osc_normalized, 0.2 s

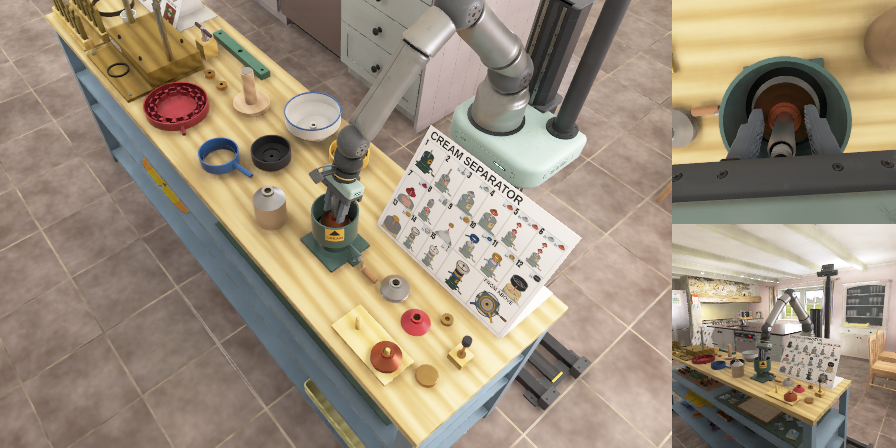R 614 -29 942, 25 1 -97, -1 -100 -1, 41. Base. Camera 1159 660 2049, -38 -47 -80, -78 62 0

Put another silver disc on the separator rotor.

[0.000, 0.000, 0.086, 0.000, 0.000, 0.000, 0.25, 0.000, 0.000, 0.000]
